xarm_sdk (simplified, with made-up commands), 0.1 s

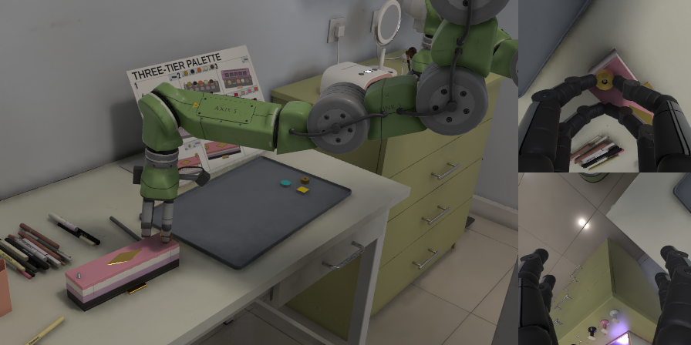R 436 -259 203, 0 0 -100, 60 80 0, 126, tips 18 -74 147, 18 74 147, -18 74 147, -18 -74 147. L 460 482 71, 4 5 -100, -84 55 0, 16, tips 18 16 146, 18 -16 147, -18 -5 142, -18 6 143. Base. Camera -418 964 695, 69 -57 -44, -61 -79 6
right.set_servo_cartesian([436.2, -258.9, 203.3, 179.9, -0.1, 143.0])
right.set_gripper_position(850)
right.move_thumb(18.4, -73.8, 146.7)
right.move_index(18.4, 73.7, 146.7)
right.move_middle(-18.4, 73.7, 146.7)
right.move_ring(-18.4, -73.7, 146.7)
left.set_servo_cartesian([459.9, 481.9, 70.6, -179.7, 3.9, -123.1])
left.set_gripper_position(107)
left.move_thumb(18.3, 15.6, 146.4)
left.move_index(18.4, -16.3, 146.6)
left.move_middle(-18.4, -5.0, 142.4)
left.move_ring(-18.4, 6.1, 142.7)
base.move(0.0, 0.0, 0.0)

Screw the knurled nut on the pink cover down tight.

right.set_servo_cartesian([436.2, -259.0, 203.2, 179.8, -0.1, 143.0])
left.set_servo_cartesian([461.4, 480.3, 71.6, -179.8, 3.8, -129.1])
left.set_gripper_position(6)
left.move_thumb(18.3, 1.6, 140.4)
left.move_index(18.4, 5.7, 137.6)
left.move_middle(-18.4, 4.0, 138.4)
left.move_ring(-18.4, -3.9, 137.7)
base.move(-0.1, 0.0, 0.0)
